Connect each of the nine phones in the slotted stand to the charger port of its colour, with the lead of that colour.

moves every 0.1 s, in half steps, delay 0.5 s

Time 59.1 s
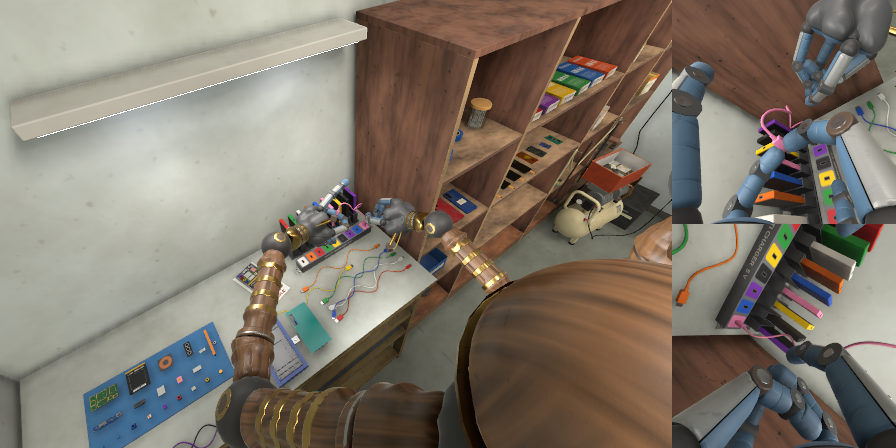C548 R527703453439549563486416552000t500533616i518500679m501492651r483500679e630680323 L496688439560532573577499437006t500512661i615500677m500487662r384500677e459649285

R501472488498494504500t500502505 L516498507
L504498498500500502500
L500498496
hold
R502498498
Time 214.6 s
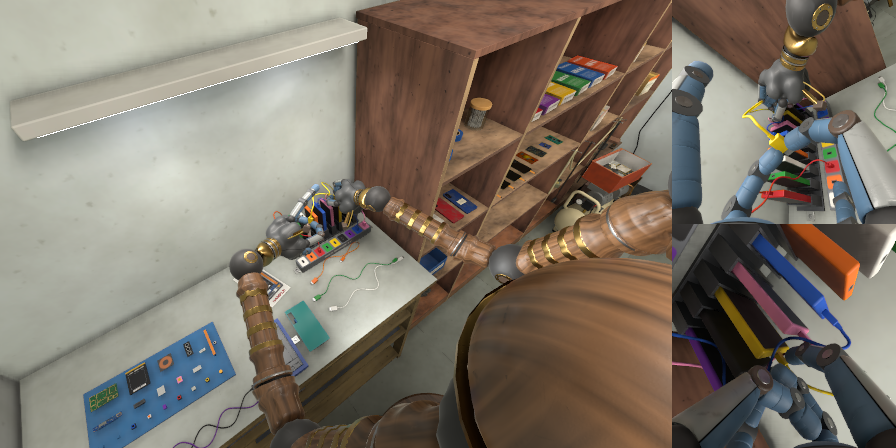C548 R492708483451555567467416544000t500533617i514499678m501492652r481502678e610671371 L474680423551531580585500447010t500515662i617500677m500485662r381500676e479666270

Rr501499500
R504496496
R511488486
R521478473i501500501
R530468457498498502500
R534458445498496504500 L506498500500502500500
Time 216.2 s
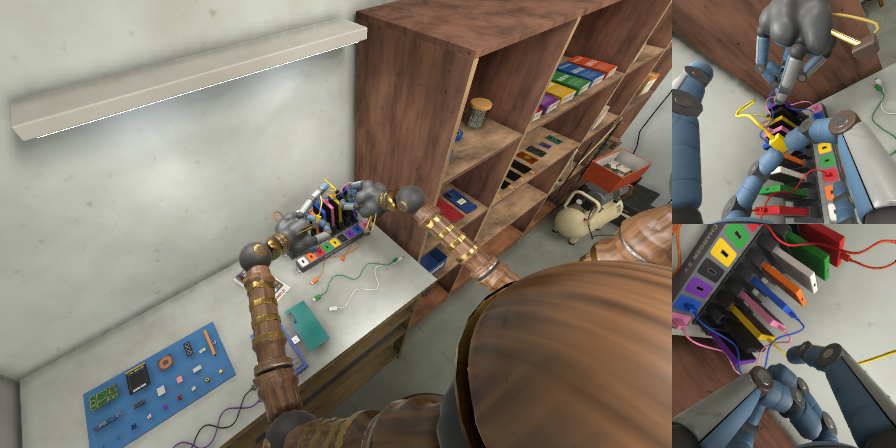C548 R504690456436553556473416548000t500533617i518500679m501492652r483500679e621679345 L481684428553535578583500444010t500515662i617500677m500485662r381500676e477664274

R507488478 L512502505
R502496494500498502500
hold
hold
R490504504500502500500
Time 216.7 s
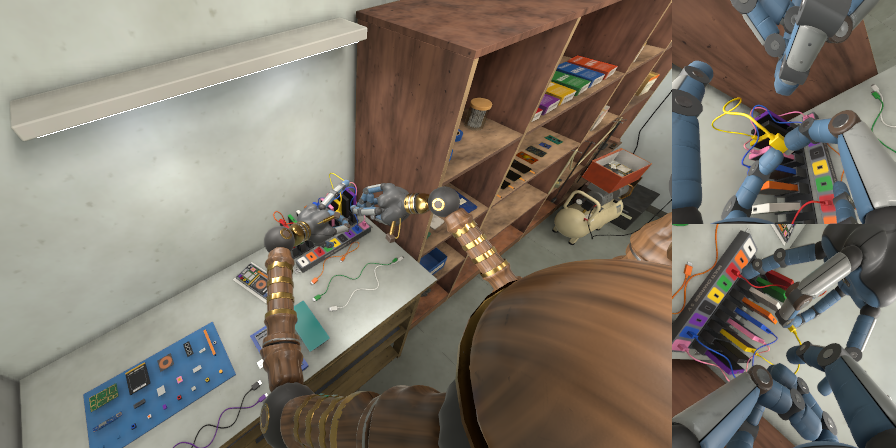C548 R512678435421546541479417552000t500533616i518500679m501492651r483500679e626680326 L495690439555542572580499440010t500515662i617500677m500485662r381500676e474661285

R478510509500504502500
R469516513
R465520516500502500500
R465518516500502500500
R469514515
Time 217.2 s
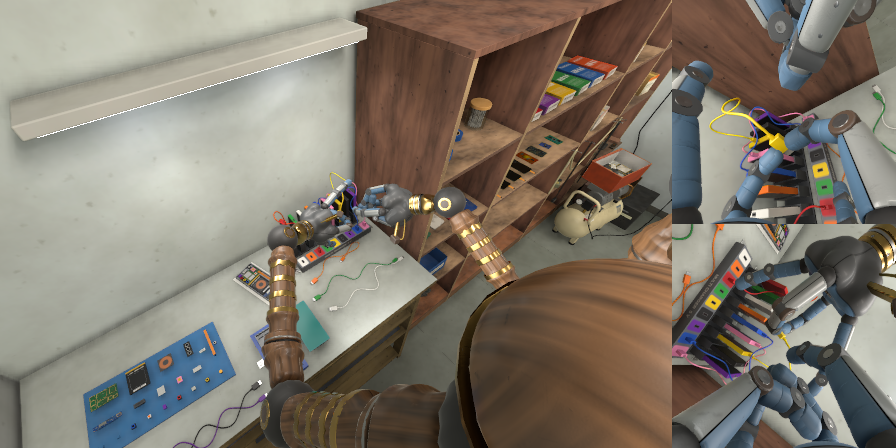C548 R513676433419544539480417552000t500533617i518500679m501492652r483500679e626680324 L496691440555542572580499440010t500515662i617500677m500485662r381500676e474661285

R473512511
R477512511
R484510509
R488506505
hold
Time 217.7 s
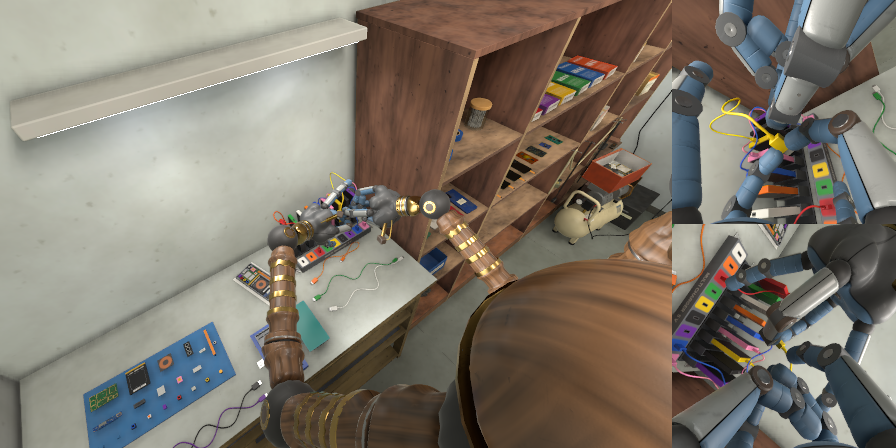C548 R504681437420544541481417553000t500533617i518500679m501492652r483500679e625680331 L496691439555542572580499440010t500515662i617500677m500485662r381500676e474661285

hold
R502498498
hold
Ri488500497r514500496
Ri481500491r518500491
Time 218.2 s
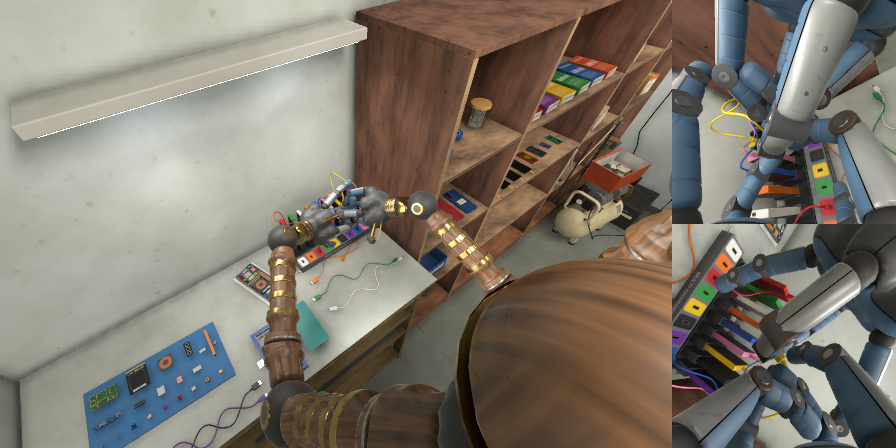C548 R498684440420544541482417553000t500533617i518500679m501492652r483500679e623680337 L496691439555542572580499440010t500515662i617500677m500485662r381500676e475661285

Ri481500490r518500490
Ri478499485r518499488
Rr521499485
Rr521499485
hold
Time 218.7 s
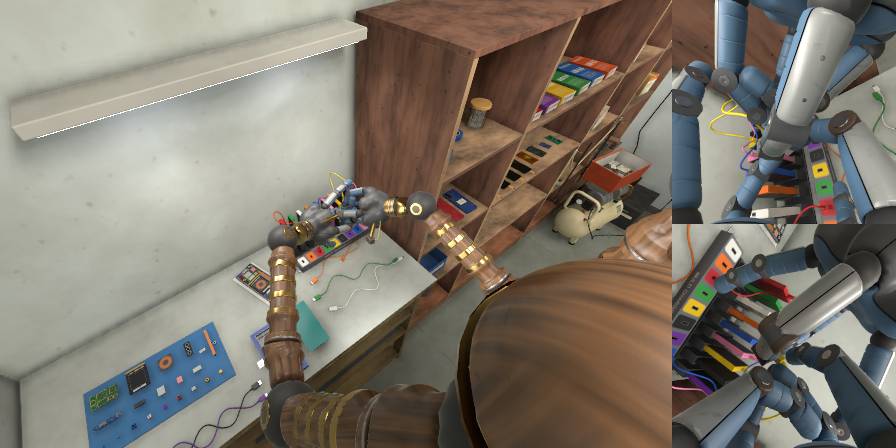C548 R497684440420544541482417553000t500533617i513500678m501492652r488500677e623680337 L496691439555542572580499440010t500515662i617500677m500485662r381500676e475661285

hold
hold
hold
hold
Lt500493495m500511492
Lt500500499m500501500
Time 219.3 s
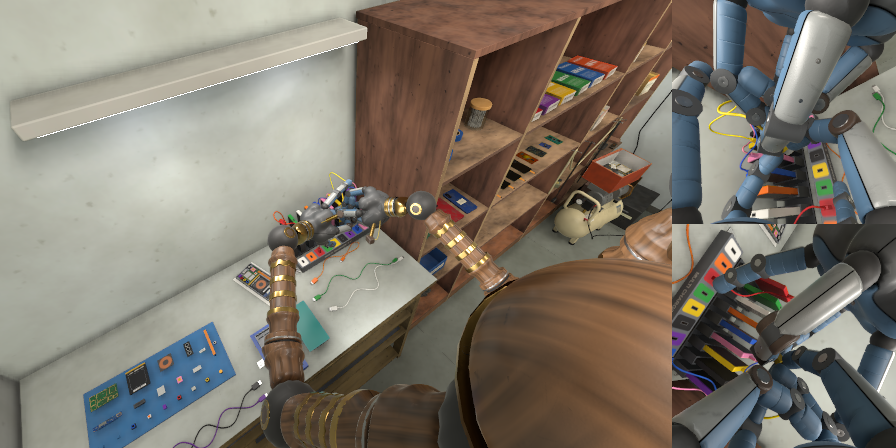C548 R497684440420544541482417553000t500533616i510501677m501492651r492500676e623680337 L497691439555542572580499440010t500515662i617500677m500485662r381500676e475661285

Lt500501500m500499500
Lt500502500m500498500
Lt500502499m500498499
Lt500502499m500497499
Lt500507500i512500494m500492500r489500494
Lt500508501i517500490m500493501r484500490
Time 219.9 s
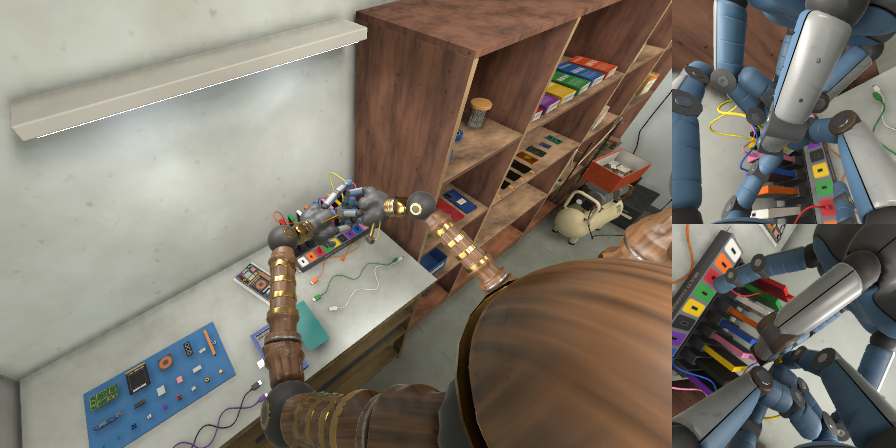C548 R497684440420544541482417553000t500533617i510501677m501492652r492500675e623680337 L496691439555542572580499440011t500516662i617500677m500485662r381500676e475661285

Lt500508500i521500487r484500490
Rt500502504 Lt500505500i516500489r487500490
Lt500502500i513500490m500499501r488500490
Rt500502505 Lt500498500i508500493r490500492
Lt500496500
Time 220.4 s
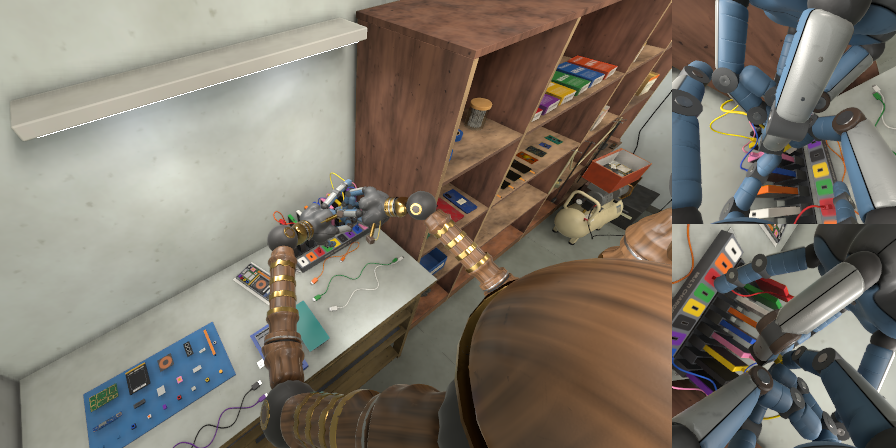C548 R497685440420544541482417553000t500533617i510501677m501492652r493499674e623680337 L496691439555542573580499440020t500520662i619500676m501481661r379500675e475661285

hold
Li502500499
hold
hold
hold
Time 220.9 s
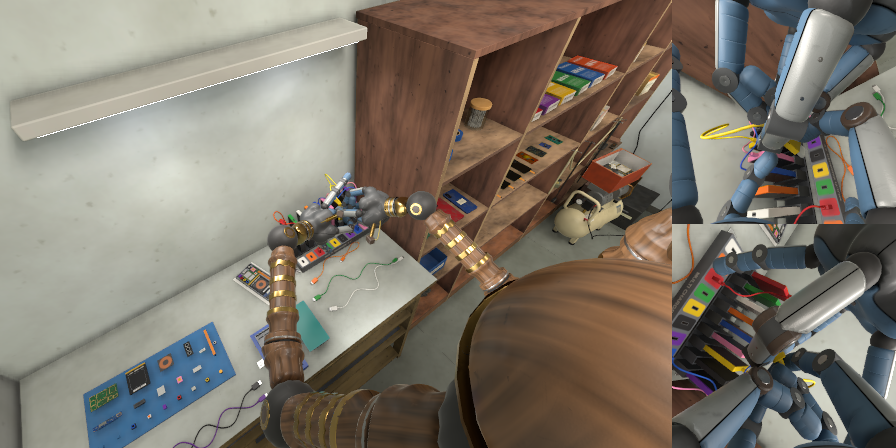C548 R497684440420544541482417553000t500533617i508502676m501492651r496497672e623680337 L496691439555542572580499440033t500528663i643500660m501476663r357500660e475661285

Rt500502504
L502498496502500498500t500495501m499505500
Rt500502505 L504502494508502494500
L506504492512504491500t500495500m500506500
L508504492514504491500t500494499m500506499
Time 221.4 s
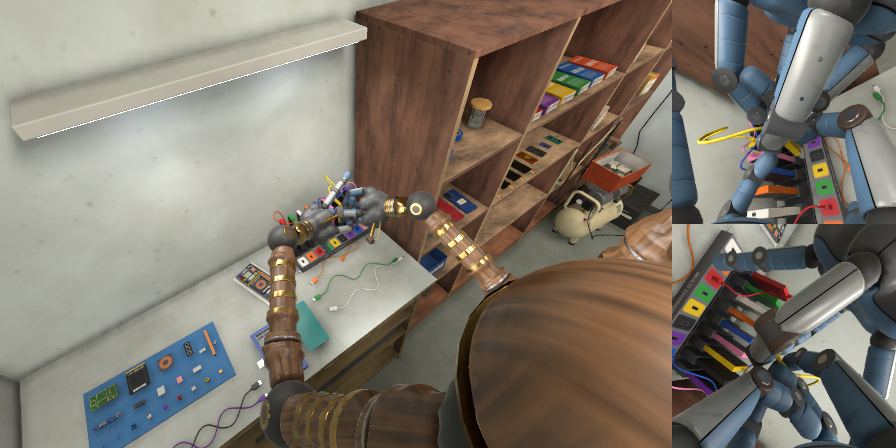C548 R497684440420544541482417553000t500532617i508502676m501492651r496497672e623680337 L496691439555542572580499440029t500525663i646500657m501476663r354500658e475661285

L506504494514504491500t500494500m500506500
L506502494514504491500t500495500m500505500
L504502494512502491500t500495500m500505500
L504502494508502492500t500495500m500506500
Rt500502504 L504502494506502496500t500495500m500506500
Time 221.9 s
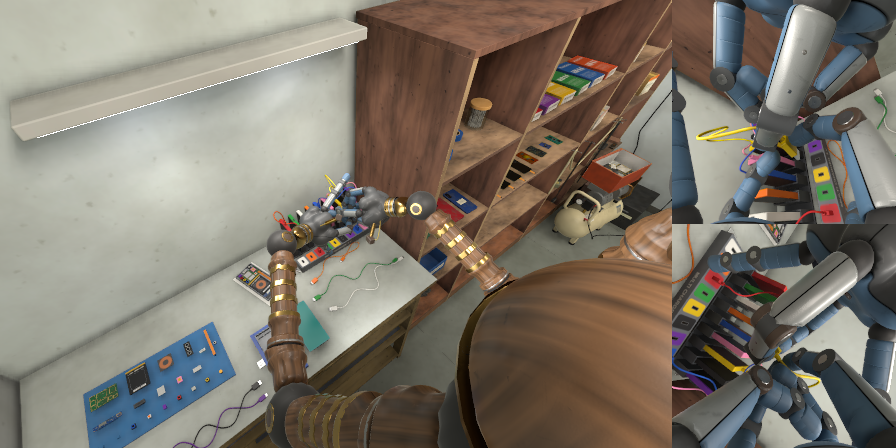C548 R497684440420544541482417553000t500533617i508502676m501492651r496497672e623680337 L497691439557536574579499439020t500520663i646500657m500480663r354500658e477663284

Lt500498497i499500501m500504496
Rt500502505 Lt500493492i496500503m500513488r503500503
Lt500487487i493500506m500520480r507500506
Lt500486488i492500506m500521481r509500508
Li492500506m500520483r508500507
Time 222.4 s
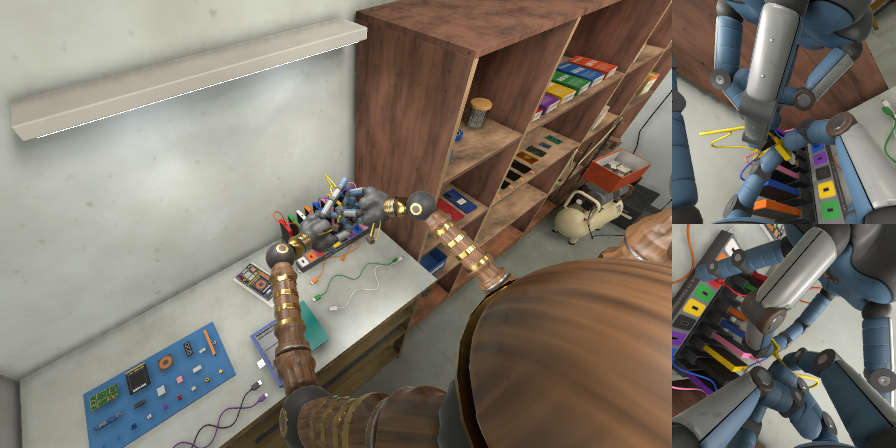C548 R497684440420544541482417553000t500533617i508502676m501492651r496497672e623680337 L498692438562522575577500437005t500512663i646500657m500487664r354500658e483666284

Lt500487490i492500506r508500506
Li492500505r508500505
Li492500505r506500504
Rt500502504 Li492500505r507500504
Li492500505r508500505
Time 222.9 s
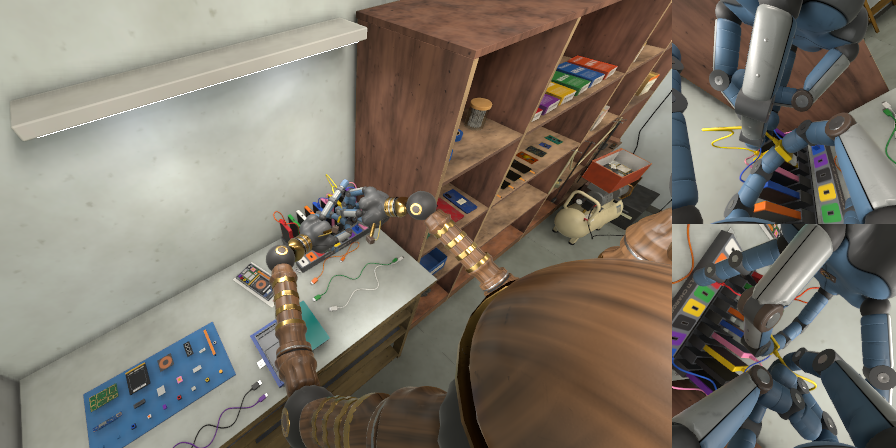C548 R497684440420544541482417553000t500533616i508502676m501492651r496497672e623680337 L498692437562521575577500436002t500511661i640500662m500490661r360500663e483666284

Rt500502505i512498503r485503506 Li492500505
Ri512498502r485503505 Li492500504r506500503
Ri513498503r485503506
Rr489501504
Li496500501r503500501
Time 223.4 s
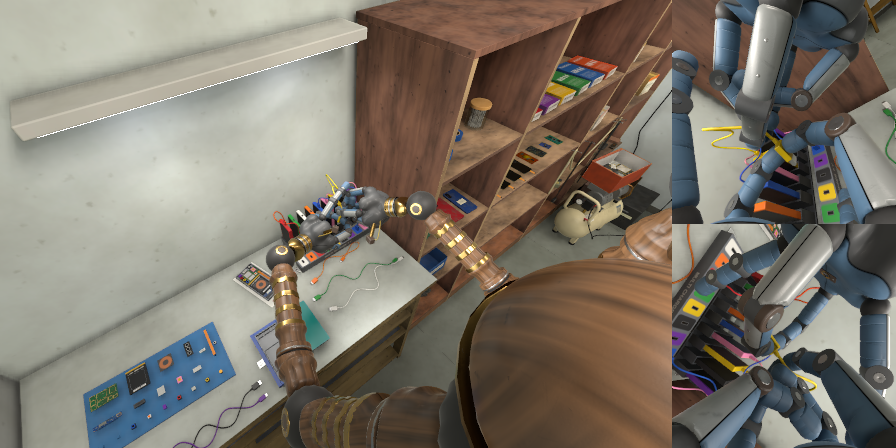C548 R497684440420544541482417553000t500533617i508502676m501492651r496497672e623680337 L498692437562521575577500436001t500511661i628500670m500490661r371500670e483666284

hold
Li498500501r504500501
Rt500502504
hold
Rt500502505
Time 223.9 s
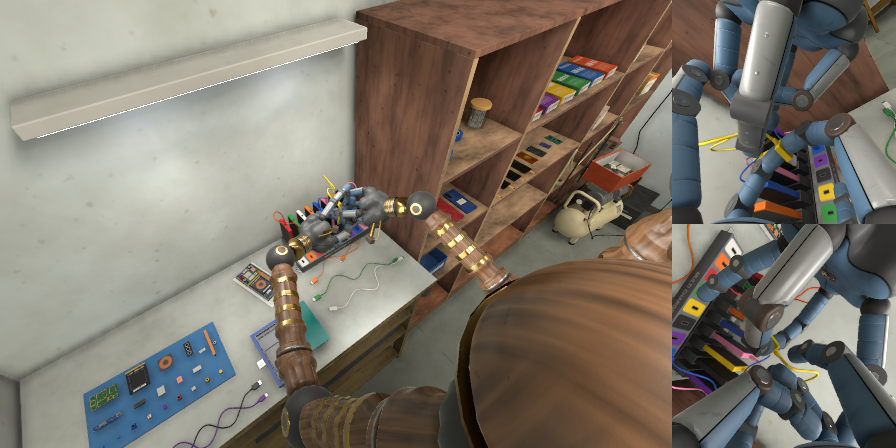C548 R497684440420544541482417553000t500533616i521500679m501492651r481500678e623680337 L498692437562521575577500436001t500511661i618500676m500490661r380500675e483666284

hold
hold
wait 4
R504496490t500502504
R507496482
R509498480t500502505
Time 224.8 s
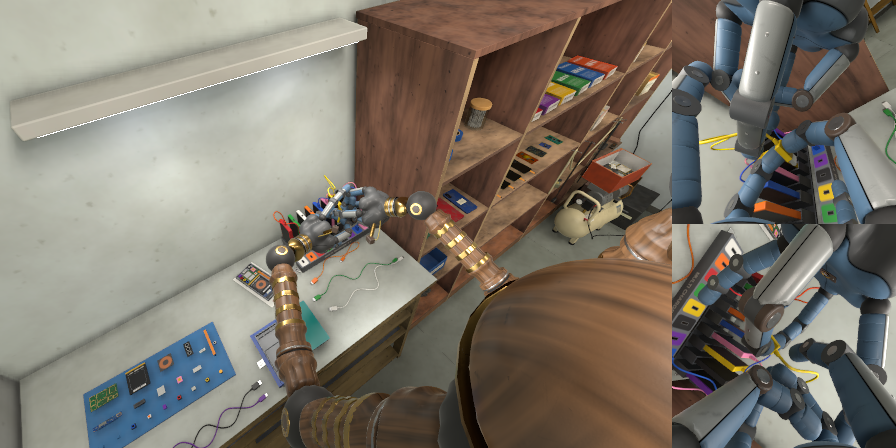C548 R497684440420544541482417553000t500533617i522500679m501492651r478500679e623680337 L498692437562521575577500436001t500511661i616500677m500490661r384500676e483666284

R509500482
hold
R502498496
hold
hold
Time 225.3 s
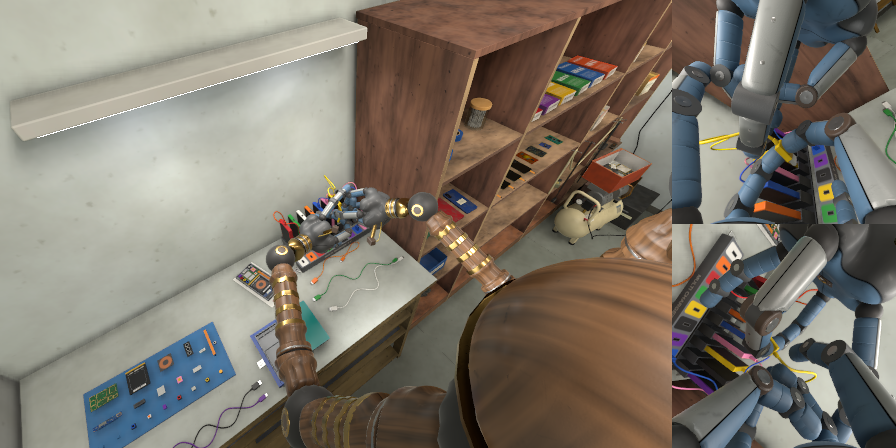C548 R498684438420544541482417553000t500533617i522500679m501492651r478500679e623680335 L498692437562521575577500436001t500511661i616500677m500490661r384500676e483666284

Ri489500499r511500499
Rt500502504i484500494r517500494
Ri483500493r518500493
Rt500502505i482500490r518500490
Lm501520484r500500501
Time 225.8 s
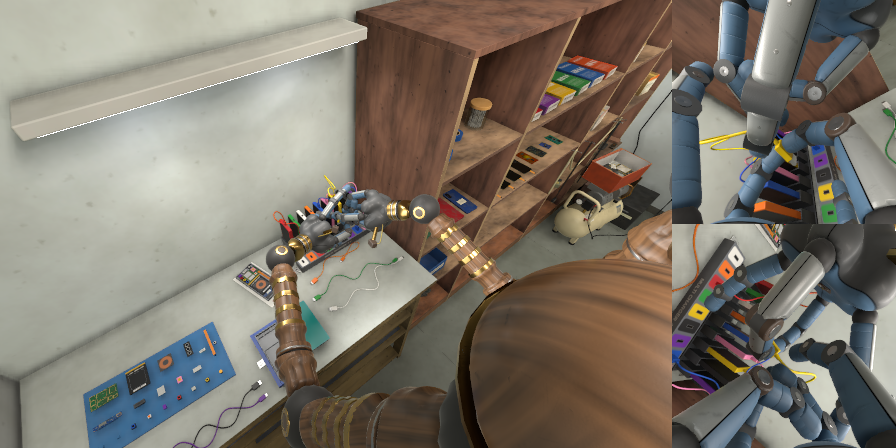C548 R499684436420544541482417553000t500533617i522500679m501492651r478500679e624680333 L498692437562521575577500436001t500511661i616500677m500490661r384500676e483666284

hold
hold
hold
hold
hold
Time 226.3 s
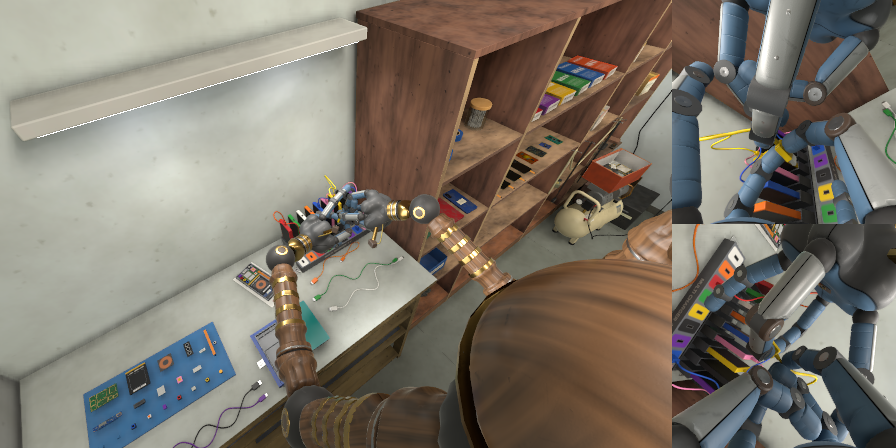C548 R499684436420544541482417553000t500533617i509500676m501492651r491500676e624680333 L498692437562521575577500436001t500511661i616500677m500490661r384500676e483666284

Rt500502504 Lt500493495m500511493
Lt500500499m500501500
Rt500502505 Lt500501500m500499500
Lt500501499m500499499
L502500498t500502499m500498499
L500504496t500502499m500498499
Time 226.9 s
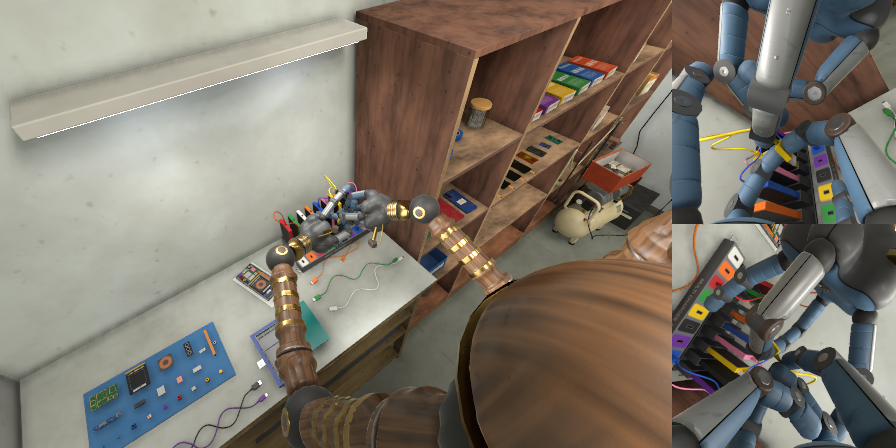C548 R499684436420544541482417553000t500533617i509500676m501492652r491500676e624680333 L498692437562521575577500436002t500511661i616500677m500490661r384500677e483666284

L498506494t500505500i513500494m500495500r487500493
L498504494t500504501i517500491r483500491
Li521500487m500496501r483500490
Rt500502504 Lt500501501i518500487r485500490
Li513500490r489500492
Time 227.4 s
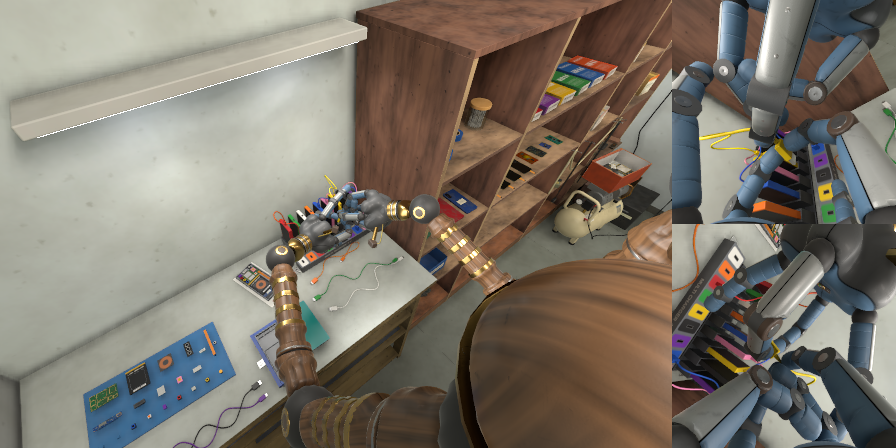C548 R499684436420544541482417553000t500533616i509500676m501492651r491500676e624680333 L498692437562521575577500436007t500514661i616500677m500487662r384500677e483666284

Rt500502505 Li509500493r489500491
L502500500502502500500
L504500502506508494500
L506500504513514489500r496500496
L504500504510510490500r496500496
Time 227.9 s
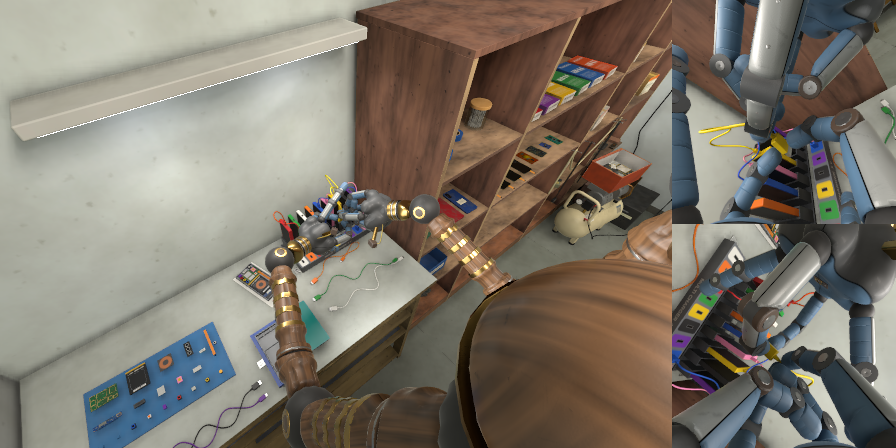C548 R499684436420544541482417553000t500533617i509500676m501492651r491500676e624680333 L498693437562521575577500436016t500518662i639500663m500482662r363500665e484666284

Lr496500496
Lr495500496
hold
hold
Lr499500499
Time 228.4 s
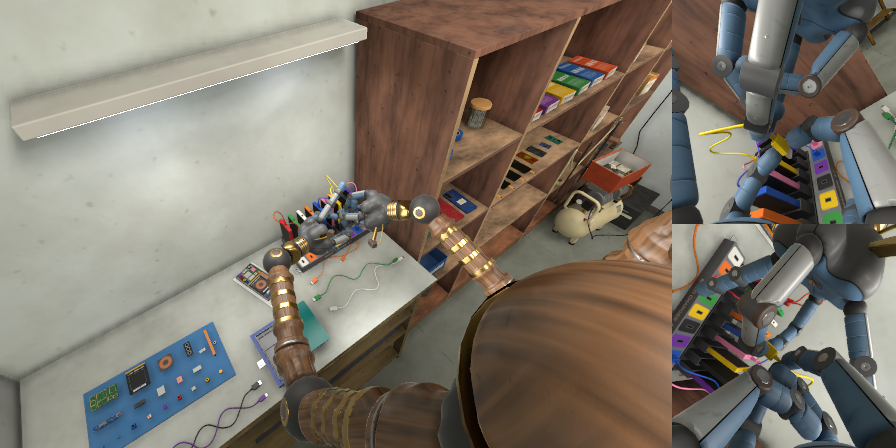C548 R499684436420544541482417553000t500533617i509500676m501492651r491500676e624680333 L498693437568513572573500431016t500518663i646500658m500482662r357500661e482664288

L502498500
hold
hold
L502498498
hold
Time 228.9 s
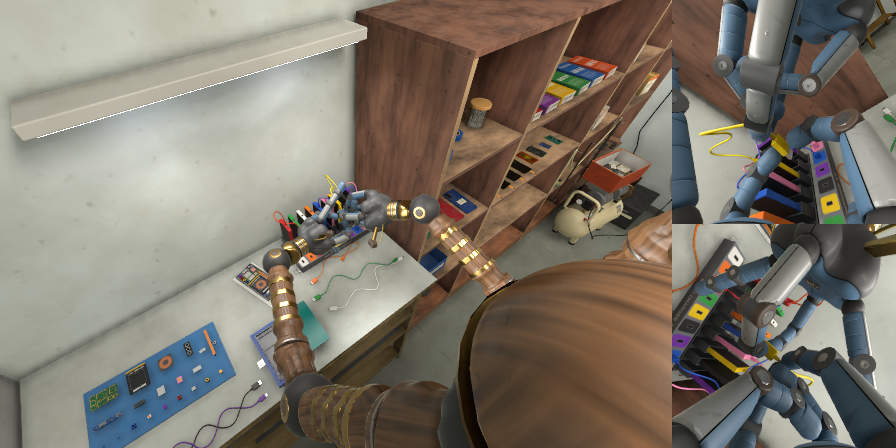C548 R499684436420544541482417553000t500533617i509500676m501492651r491500676e624680333 L498693437569512572572500431016t500518663i646500658m500482662r353500657e482664289

hold
Lt500495500m500504500
hold
Lt500495500m500505500
Lt500495500m500505500
Lt500495500m500505500
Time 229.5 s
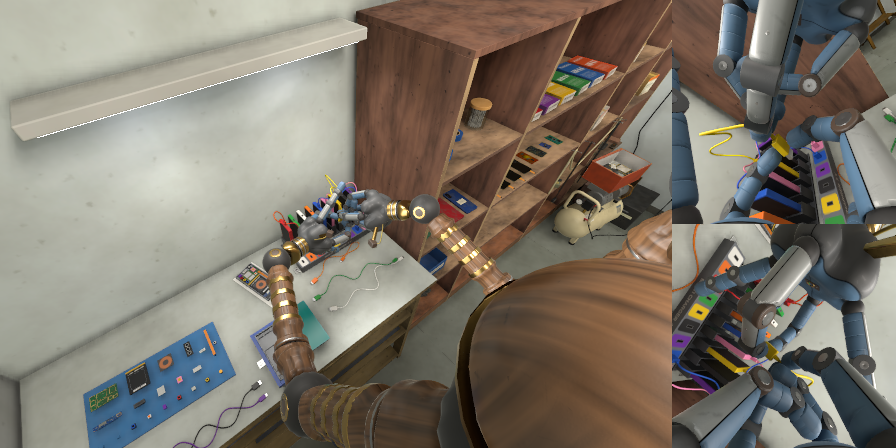C548 R499684436420544541482417553000t500533617i509500676m501492651r491500676e624680333 L498693438569512572572500431016t500518663i646500658m500482662r354500657e482664290

Lt500500499m500501500
Lt500495495i498500501m500509493r503500503
Lt500490490i495500504m500517485r507500506
Lt500486488i492500506m500521481r507500506
Li492500506m500519483r508500506
